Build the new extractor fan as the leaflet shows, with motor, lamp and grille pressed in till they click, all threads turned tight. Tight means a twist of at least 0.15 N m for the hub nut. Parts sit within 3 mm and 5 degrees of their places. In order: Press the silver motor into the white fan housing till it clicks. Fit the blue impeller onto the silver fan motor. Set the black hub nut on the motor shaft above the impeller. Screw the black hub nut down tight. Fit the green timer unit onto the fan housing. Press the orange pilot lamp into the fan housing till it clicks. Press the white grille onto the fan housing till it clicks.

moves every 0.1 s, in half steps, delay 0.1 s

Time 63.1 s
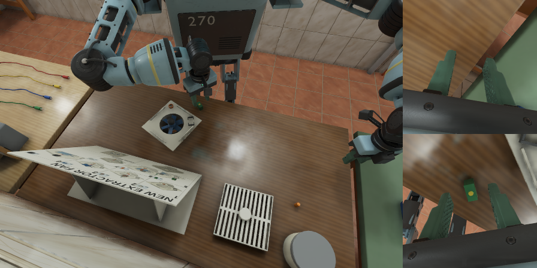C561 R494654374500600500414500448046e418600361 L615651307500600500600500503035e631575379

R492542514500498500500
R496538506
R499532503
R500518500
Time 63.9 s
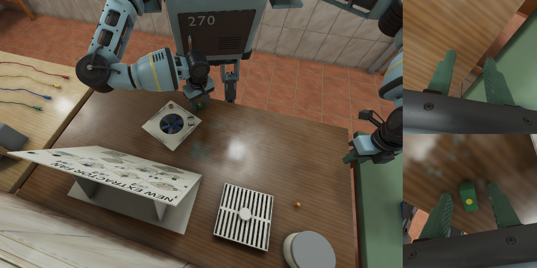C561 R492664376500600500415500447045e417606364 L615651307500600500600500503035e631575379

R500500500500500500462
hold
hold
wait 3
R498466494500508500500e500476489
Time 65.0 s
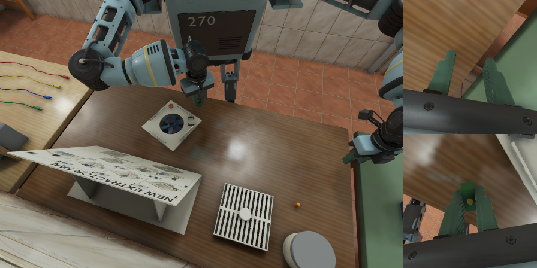C561 R491653371500600499409500458015e415599362 L615651307500600500600500503035e631575379

R476464413500538500500
R480474424500530500500
R483484442498520501500
R491492469498510501500
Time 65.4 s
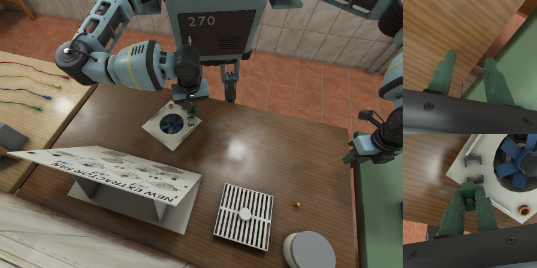C561 R486644353500600501401500484015e410594362 L615651307500600500600500503035e631575379

hold
hold
hold
R500500500
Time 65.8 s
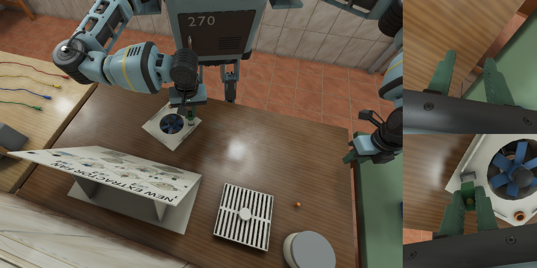C561 R485643349499600500401499489015e410593362 L615651307500600500600500503035e631575379

R500502500
R499512503503502507500
R500524504506502515500
R501522504506502517500
R500516500506500517500
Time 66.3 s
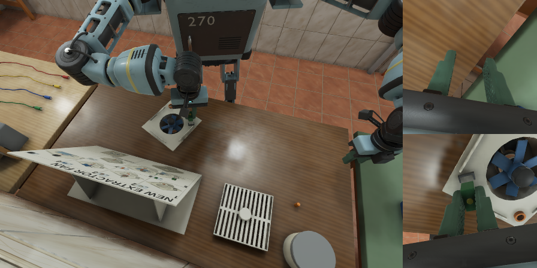C561 R485646350494600502401494490015e413594361 L615651307500600500600500503035e631575379

R502510499505500513500
R502506499503500509500
R500506500
R500506500
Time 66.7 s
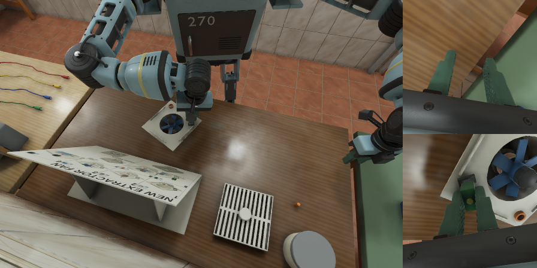C561 R485648350484598506402484489015e419594359 L615651307500600500600500503035e631575379

R502504499502502499500
R505502496
R503504497497502493500
R502504499492500484500
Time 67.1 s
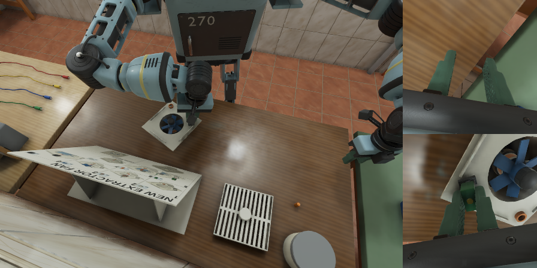C561 R486649349483598507402484490015e419595359 L615651307500600500600500503035e631575379

R498502501490500478500
R496502501490500478500
R496506501495500487500
R500508500
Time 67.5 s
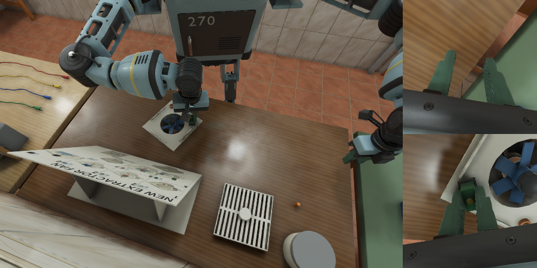C561 R486650350498600500400498491015e411596362 L615651307500600500600500503035e631575379

R499506498500500500500
hold
hold
hold
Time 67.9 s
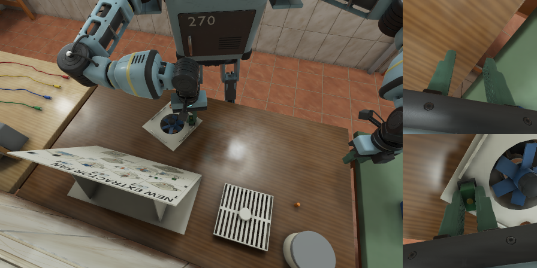C561 R486650350500600500400500491015e410597363 L615651307500600500600500503035e631575379

R500504500500500500513
hold
hold
R500500500
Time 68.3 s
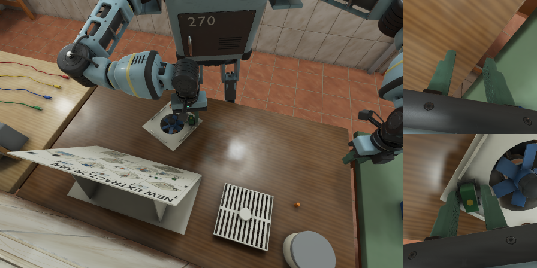C561 R485651350500600500400500491028e410597363 L615651307500600500600500503035e631575379

hold
hold
R503466501504504500500e504476492
R510432503511508502500
R537426501524518502500
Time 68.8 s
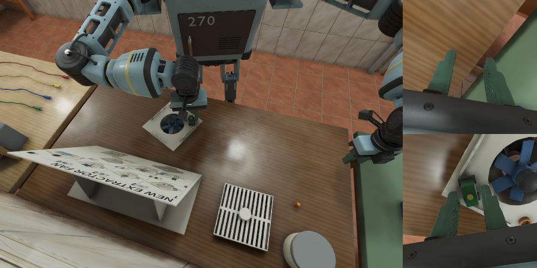C561 R486646350500600502400500493028e410595363 L615651307500600500600500503035e631575379

R566444501538530499500
R589472499542534497500
R596498499541532495500
R583512499532524494500
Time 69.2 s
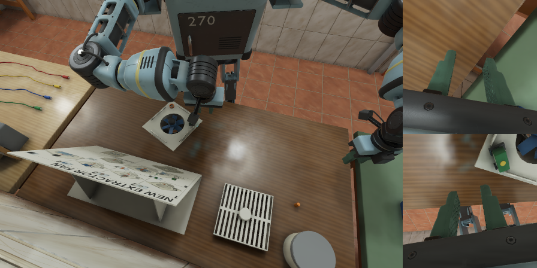C561 R501636350504596529401500514028e424592357 L615651307500600500600500503035e631575379

R561514499521516494500
R532508499509510497500
hold
R500500500
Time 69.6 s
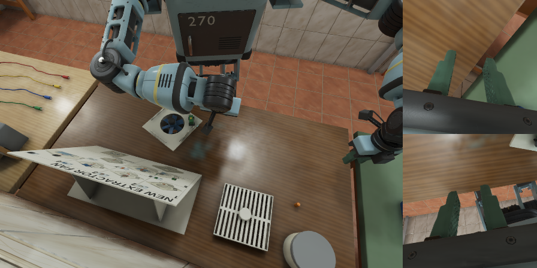C561 R512638349510591541403499525028e436596355 L615651307500600500600500503035e631575379

R500502500500500500500
hold
hold
B503495493
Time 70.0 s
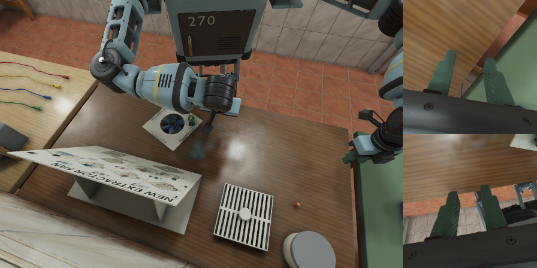C561 R512638349510591541403499525028e436596355 L615651307500600500600500503035e631575379

B509487483
B514479472
B517473464
B518471461
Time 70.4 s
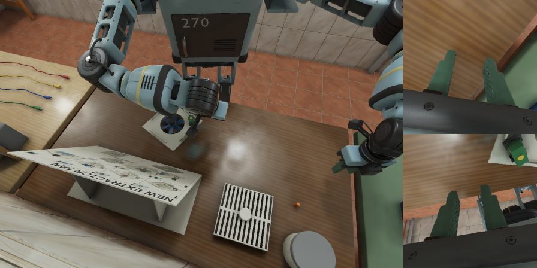C561 R500638345513591540405499531028e427596355 L600651296500600500600500497035e623575370

B518472463
B515477468
B511484478
B505493490
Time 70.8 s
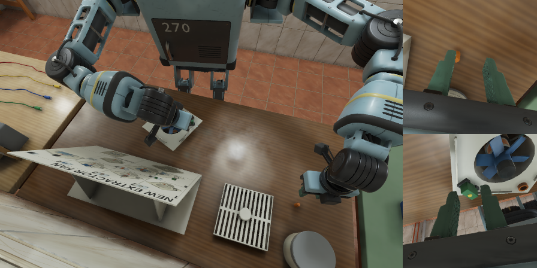C561 R477638339517591538409500541028e405596357 L572651280500600500599500486035e602575350

hold
hold
L504518495 B500500500
L499536487
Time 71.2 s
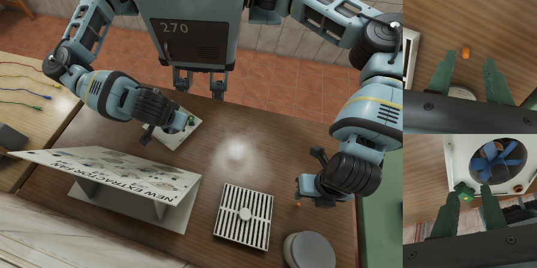C561 R477638339517591538409500542028e402596358 L571651279500600500599500485035e598575347

L497544488
L500542493
L503536498
L502528499
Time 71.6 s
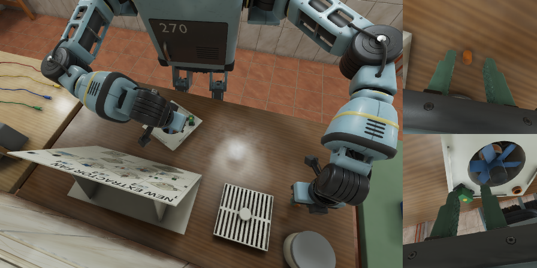C561 R476638338517591538409500542028e401596358 L570660276500600500599500485035e595580345

L497516499
hold
hold
hold
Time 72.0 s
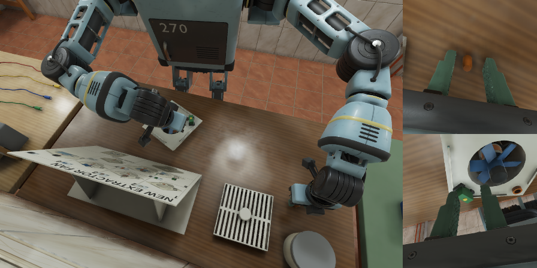C561 R476638338517591538409500542028e401596358 L570663276500600500599500485035e594582344

L499500498
L497500495500500500464
L495502496
hold
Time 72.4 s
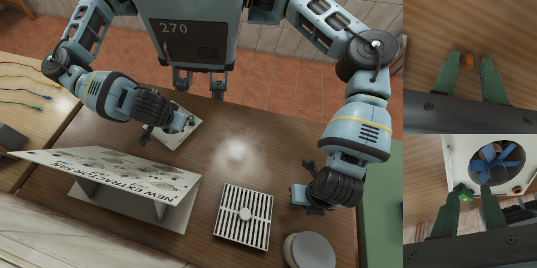C561 R476638338517591538409500542028e401596358 L569663275500600500599500485020e593582344

L500500500
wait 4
L499500498
hold
hold
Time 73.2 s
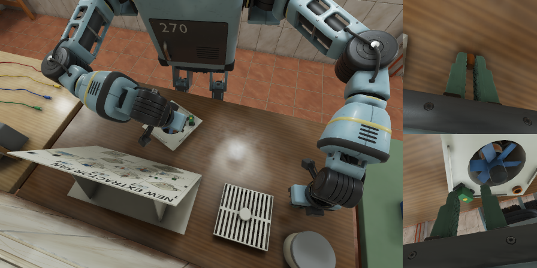C561 R476638338517591538409500542028e401596358 L569663275500600500599500485010e593582344

hold
L493472520500510500500
L483446542500522500500e542458524
L470446567500532500500e549456531
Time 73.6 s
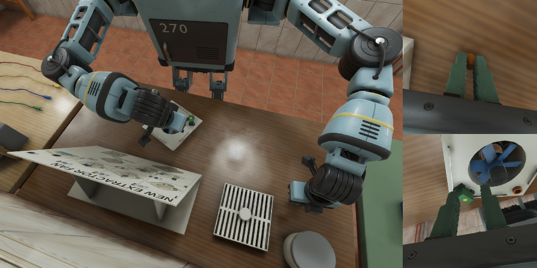C561 R476638338517591538409500542028e401596358 L568659278500600500598500480010e595581345

L458464586501542502500e548470534
L450474592501546502500
L446480593503546501500
L440482591502546499500
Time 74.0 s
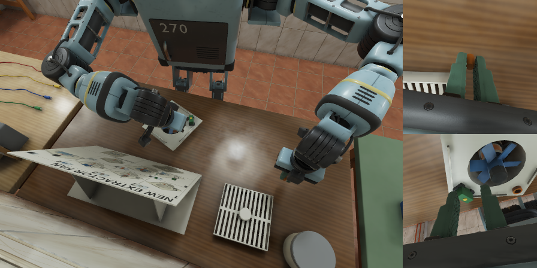C561 R476638338517591538409500542028e401596358 L559652296500600499587500451010e605573352

L436484589502546499500
L433488586503546501500e500488500
L432490585501546502500e491488493
L427488581500546500500
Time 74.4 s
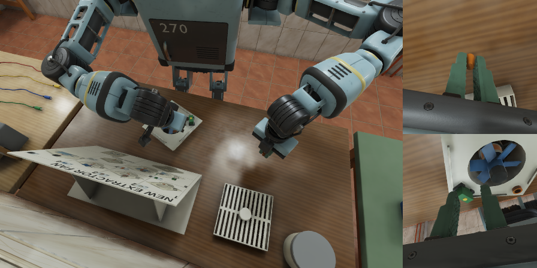C561 R476638338517591538409500542028e401596358 L544648316500600500565500424010e607571354

L424488580502546499500
L422492576502546499500
R499494498500500500472 L420492573501546502500e451492464
R501464497500494500500 L417492572501546502500e438490458
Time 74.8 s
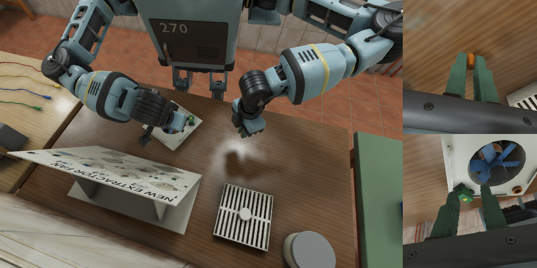C561 R476638338517591538409499542028e401596358 L528646333500600499534499406010e601570349

R503430494500486500500e511448484 L415492569501546502500e424492454
R505412485500482500500e520422479 L415494564500544500500
R511402472500478500500e534402480 L411490562500544500500
R522418455502476499500e557400482 L409494558503546501500
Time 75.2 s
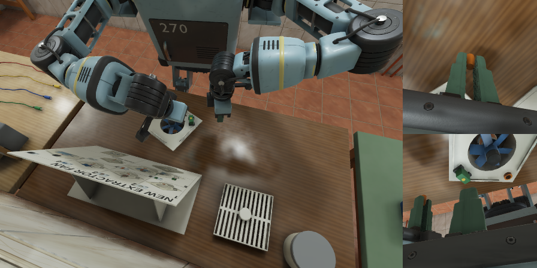C561 R477622336513591540405500532000e404586355 L509644348500600499500499400010e585568339

R527444444502478499500e573414487 L407494555501546502500
R521506464500478500500e554468493 L405494552501544502500
R507564496497478499500 L404494550500544500500
R492592526499478498500 L401494545500546500500
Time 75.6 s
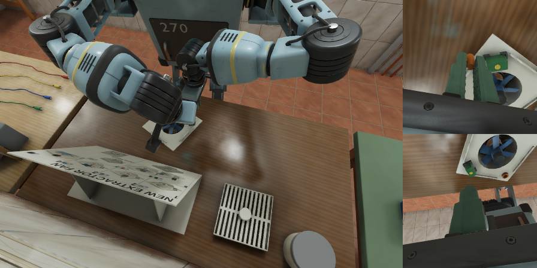C561 R481617327506591542401499515000e417570352 L488643360500600500465500406010e560567333

R482590543500478500500 L404494538498542501500
R480590549498478501500 L420496529501532502500
R484586544497480499500 L441496519501524502500
R490574529500484500500 L470498508
